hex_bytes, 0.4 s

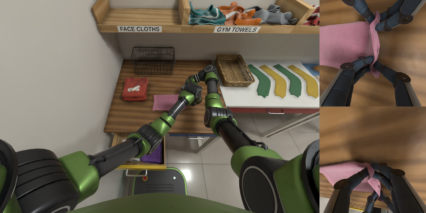R 193 729 578, -26 96 -12, 96 24 -16, 0, tips 0 -12 145, 12 4 146, -12 4 146. L 187 729 483, -25 93 28, 96 27 -4, 0, tips 0 9 143, 12 -5 147, -12 -7 146. Base. Head 0 57. Camera 1539, 0 84 54, 100 0 0

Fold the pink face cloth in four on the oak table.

78965E6CD6E887B808FFF8008008008008008008008008008356576C5685883818FFF800800800800800800800800800800800800800800
